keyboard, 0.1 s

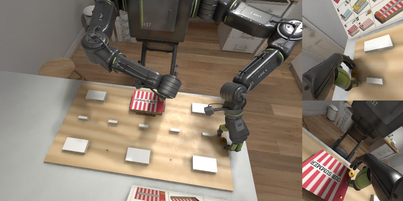R 57 575 405, 0 100 1, 8 -1 100, 36, tips 15 21 124, 23 72 125, 7 72 125, -10 40 66, -21 39 59. L 310 608 197, -1 100 0, -38 0 92, 40, tips 15 -19 124, 24 -74 125, 6 -74 125, -10 -40 66, -22 -39 60. Base. Camera 636, 1 84 54, 100 -2 0

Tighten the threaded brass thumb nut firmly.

R> x5 thumb 0 6 0 index 1 -3 0 middle 0 -5 0
